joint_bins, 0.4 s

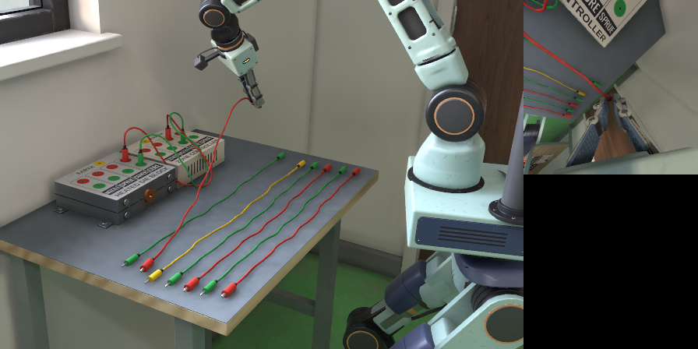R joints 10 29 -3 94 -34 69 -38, 469 -255 172, -23 -51 -83, 68 -69 24, 12. Torso joints 288. Base. Camera 200 1249 640, 15 -90 -40, -98 -18 3

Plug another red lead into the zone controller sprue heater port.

145 135 134 86 168 134 125 0 128 128 128 128
